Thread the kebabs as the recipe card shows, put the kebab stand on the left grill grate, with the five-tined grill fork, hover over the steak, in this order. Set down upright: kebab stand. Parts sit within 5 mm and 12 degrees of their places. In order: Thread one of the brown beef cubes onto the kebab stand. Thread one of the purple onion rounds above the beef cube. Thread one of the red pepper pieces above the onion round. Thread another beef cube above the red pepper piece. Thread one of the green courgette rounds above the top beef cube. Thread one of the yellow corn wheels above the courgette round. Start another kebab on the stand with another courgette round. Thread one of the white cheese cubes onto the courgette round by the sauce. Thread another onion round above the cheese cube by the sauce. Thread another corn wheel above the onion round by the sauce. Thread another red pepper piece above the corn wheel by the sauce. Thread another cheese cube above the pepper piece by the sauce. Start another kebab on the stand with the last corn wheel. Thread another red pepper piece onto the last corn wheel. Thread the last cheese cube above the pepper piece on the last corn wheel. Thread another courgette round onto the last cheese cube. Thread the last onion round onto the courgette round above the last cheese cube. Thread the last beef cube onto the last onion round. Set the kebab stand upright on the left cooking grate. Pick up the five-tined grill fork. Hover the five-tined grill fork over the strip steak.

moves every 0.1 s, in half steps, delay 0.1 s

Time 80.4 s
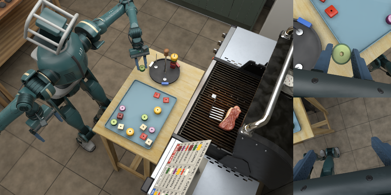C561 R390795371525596484445500417110e319789366 L494832490517582446405500469037e463802592

L537456577500478500500
L540462577500478500500
Re500498500 L540472571501478501500e471512516
L538482561503482500500
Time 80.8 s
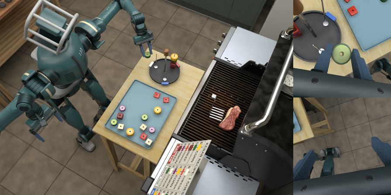C561 R390795371525596484445500417110e318789366 L504822509526582450412500453037e454804598

L532490545501488499500
L520496528500492500500
L512498514
hold
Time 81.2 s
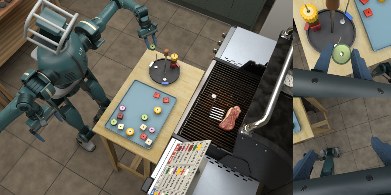C561 R390795371525596484445500417110e318789366 L509820516530583452415500447037e452804599

hold
hold
L510500484
L521500470
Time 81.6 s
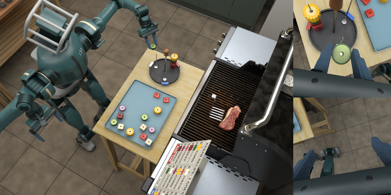C561 R390795371525595484445500417110e318789366 L510820515530582452415500447037e453804598

L525502466
L522502468
L514508480
L507514490
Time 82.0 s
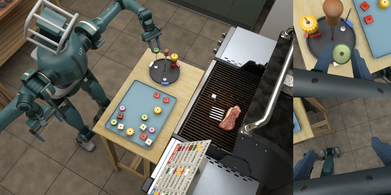C561 R390795371525596484445500417110e318789366 L514821508530583452415500447037e460802595

L501520499
L500526500
L500538500
L500548500
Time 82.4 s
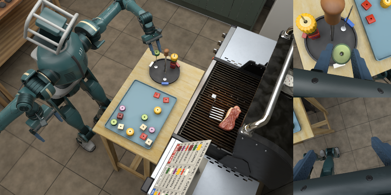C561 R390795371525596484445500417110e318789366 L514829508530583452415500447037e458803595

L500564500
L500576500
L499586501
L499588501
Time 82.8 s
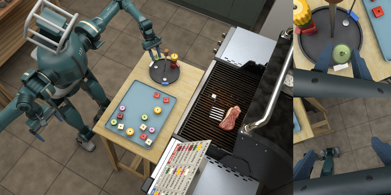C561 R390795371525596484445500417110e318789366 L514847508530583452415500447037e456803597

L500578500
L500560500
L500542500
L499524501
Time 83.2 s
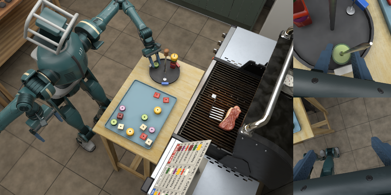C561 R390795371525596484445500417110e318789366 L514858508530582452415500447037e456803597

L499512501
hold
hold
L500500500500498500512
hold
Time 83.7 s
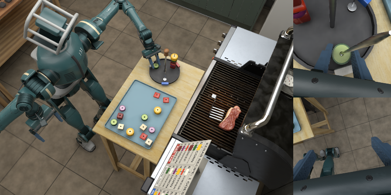C561 R390795371525596484445500417110e318789366 L514859508530582452416500447039e456803597

hold
hold
L500498500
L495490509
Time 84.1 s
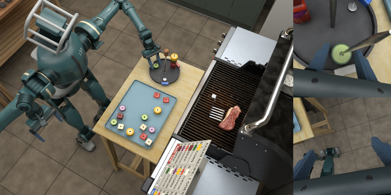C561 R390795371525596484445500417110e318789366 L514859508530582452416500446049e456803597

L488478521e475504515
L478464532e459504522
L468454536e447504521
L456440516e458504518
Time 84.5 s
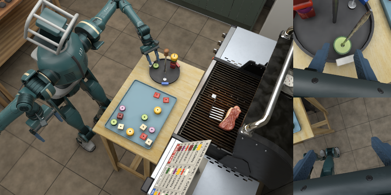C561 R390795371525596484445500417110e319789366 L508850515531582452416500446049e447803601

L450434488e482504507
L457446450501498501500e525500491
L466464417e570496470
L478480401500498500500
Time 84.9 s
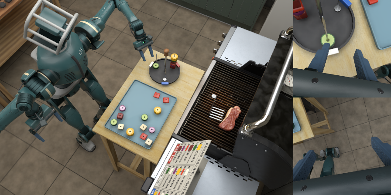C561 R390795371525596484445500417110e318789366 L499839502531583453416500445049e452803599

L485488397500496500500
L491494397500496500500
L495498395500496500500
L498502393500494500500
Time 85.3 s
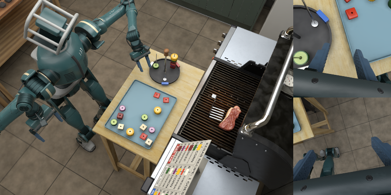C561 R390795371525596484445500417110e318789366 L497838482533583454418501443049e474802582

L501504395499492499500e580488394
L502506397499492499500
L504508395499492501500
L505512394499490501500
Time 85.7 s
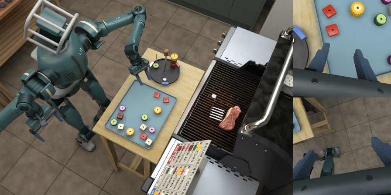C561 R390795371525595483445500417110e318789366 L497840456536583457422501437049e490800557

L506514395499490499500
L506516398499488499500
L506518401500488500500
L506520401500488500500e503502390
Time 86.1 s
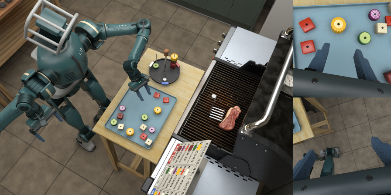C561 R390795371525596483445500417110e318789366 L498844433540583460428501430049e495801531

L505522399500486500500e495504390
L501524401499486499500e487510393
L497530402499488499500e478512396
L493528415499488499500
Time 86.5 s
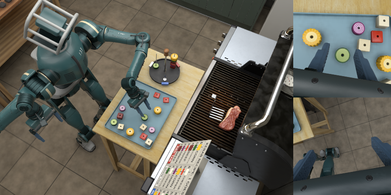C561 R390795371525596484445500417110e318789366 L497849414544582464435501424049e492803507

L490526432500490500500
L492518451500494500500
L492514468499496499500
L495508485
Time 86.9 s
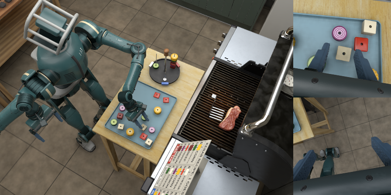C561 R390795371525596484445500417110e319789366 L495853402546582467440502420049e486805494

L499502496
hold
hold
L500508500500502500494
L500518500
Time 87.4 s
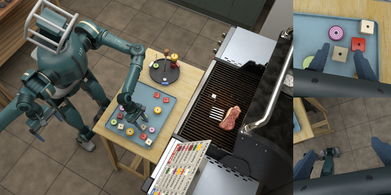C561 R390795371525596484445500417110e319789366 L495854401546582466439501421045e486806494

L501522501500502500500
L503522500500502500500
L500518500
L500514500
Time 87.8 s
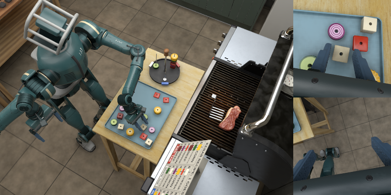C561 R390795371525596484445500417110e319789366 L495858401546582466438502421043e486808494

hold
hold
hold
L500500500500500500495
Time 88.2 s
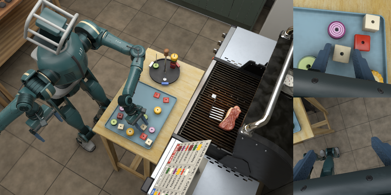C561 R390795371525596484445500417110e319789366 L495859401546582466438502421043e486808494

hold
L500500500500500500495
L500500500500500500495
L500500500500500500495
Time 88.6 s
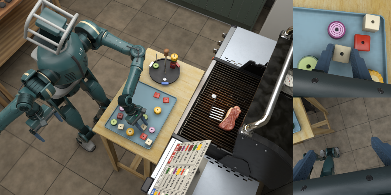C561 R390795371525596484445500417110e319789366 L495859401546582466438502421033e486808494

L500500500500500500495
hold
L500500500500500500495
L500494500500500500495
L500486500500500500504
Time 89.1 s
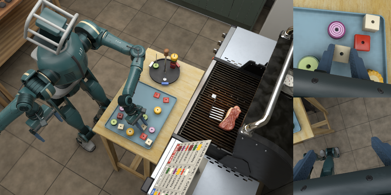C561 R390795371525596484445500417110e319789366 L495859401546582465438502421030e486808494

L500472503
L500460511
L504456534
L507460562500498500500
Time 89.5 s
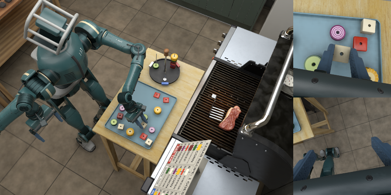C561 R390795371525596484445500417110e318789366 L495850407546582466438502421030e488804497

L509466586
L508470596501498501500
L508470599501496501500e520480594
L510470599e513478593
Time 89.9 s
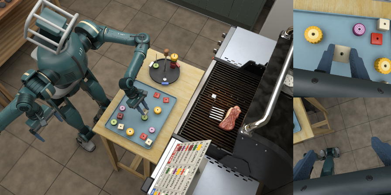C561 R390795371525596484445500417110e319790366 L498843428547582466440501420030e494801516

L511472602501496501500
L508470602500496500500
L508472599500496500500
L509470600501496501500
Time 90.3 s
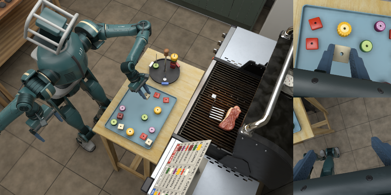C561 R390795371525596484445500417110e318789366 L500837447547582467442501419030e494798538

L508472602501496501500
L506470600501496501500
L506470600503496500500
L506470600501496499500e454490597
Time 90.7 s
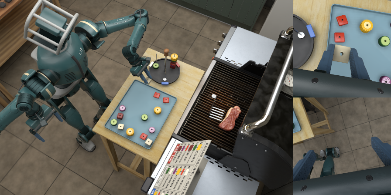C561 R390795371525596484445500417110e318789366 L502831469548582469444501417030e489797560

L505470602500496500500
L503468600501496501500
L505470599501496501500
L508472602500496500500
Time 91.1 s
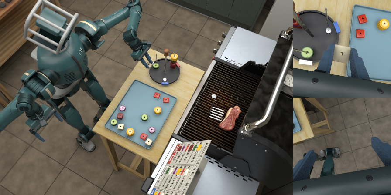C561 R390795371525596484445500417110e318789366 L504823494549582471447501415030e476798580

L510476596500496500500
L512482580
L513488562501498501500
L511492546
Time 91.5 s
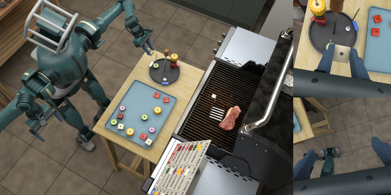C561 R390795371525596484445500417110e318789366 L506819510549583471448501414030e461801593

L508496527500498500500
hold
L501500501
hold
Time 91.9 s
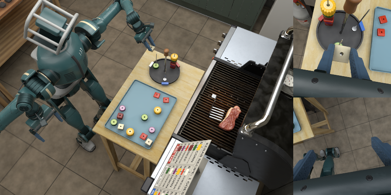C561 R390795371525596484445500417110e318789366 L507819513549582472449501414030e459802595

hold
L514500491
L529500484
L535502481
L529502484
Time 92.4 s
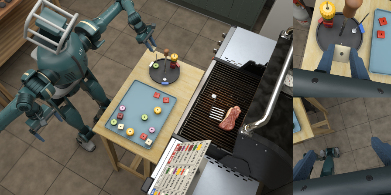C561 R390795371525596484445500417110e318789366 L512819510549583472449501414030e463801592

L518506490
L508512494
L504520499
L500526500
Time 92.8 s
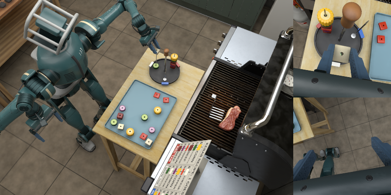C561 R390795371525596484445500417110e318789366 L515822508549582472449501414030e464801591

L499534501
L500542500
L500556500
L500568500
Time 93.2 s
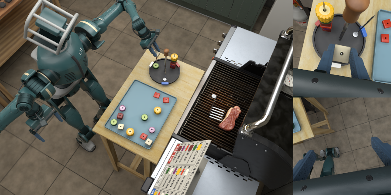C561 R390795371525596484445500417110e318789366 L515830508549582472449501414030e462802593

L500576500
L499576501
L499566501
L500554500
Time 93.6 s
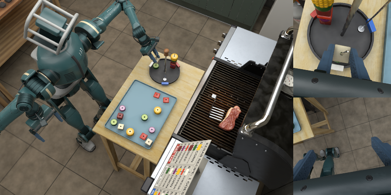C561 R390795371525596484445500417110e318789366 L514846508549582472449500414030e460803595

L500536500
L500522500
L500510500
hold
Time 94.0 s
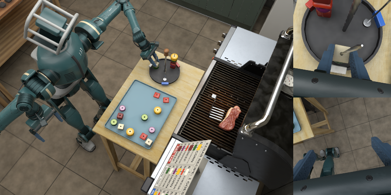C561 R390795371525596484445500417110e318789366 L514854508549582471449500414030e460803594

hold
hold
L500500500500500500519
hold
hold
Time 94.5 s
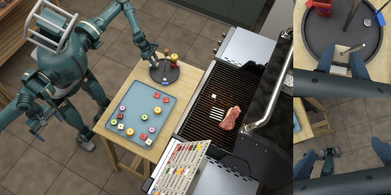C561 R390795371525596484445500417110e318789366 L514854508549582471449500414041e460803594

hold
L494494503
L483484509
L471470513500502500500
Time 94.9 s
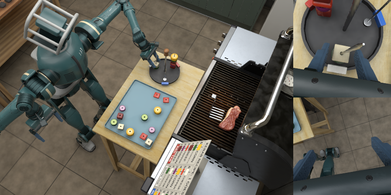C561 R390795371525596484445500417110e318789366 L513853509549582471449500414049e458803595

L459458516500506500500e464504521
L453452494500512500500e480506512
L452448454500522500500
L459458419501530501500
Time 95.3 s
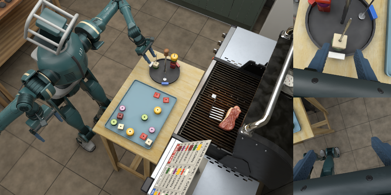C561 R390795371525596484445500417110e319789366 L504843509547582468443500418049e455803597

L468472400501532501500
L472484393500530500500e586490433
L475492393499526499500e582486426
L471498394500524500500e578488422
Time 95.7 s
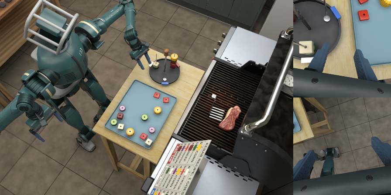C561 R390795371525596483445500417110e318789366 L496837484538582458424501435049e474801583

L464506396500524500500e570490412
L457516403500520500500
L446524409499518501500
L438530418499514501500
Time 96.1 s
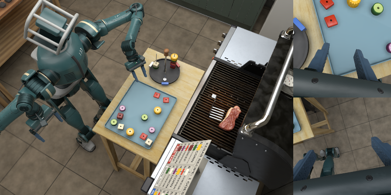C561 R390795371525596484445500417110e319789366 L488840465531583453416501446049e488800562

L432536426499512499500
L431538428499510499500e531514399
L435536424500508500500e525512391
L446532426500506500500e515514395
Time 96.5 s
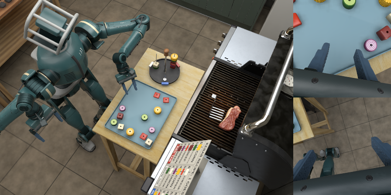C561 R390795371525596483445500417110e318789366 L471848446527582450411501454049e494803539

L456526430e505516408
L471516444499502501500e499508426
L479512458e498506451
L490508473
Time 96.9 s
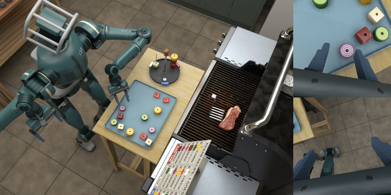C561 R390795371525596483445500417110e318789366 L464853435526582450410501456049e495805522

hold
L499500499
hold
hold
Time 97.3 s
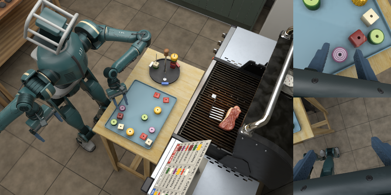C561 R390795371525596484445500417110e318789366 L463853432526582449410501456049e494806521

L500512500
L500524500
L501530501
L500532500
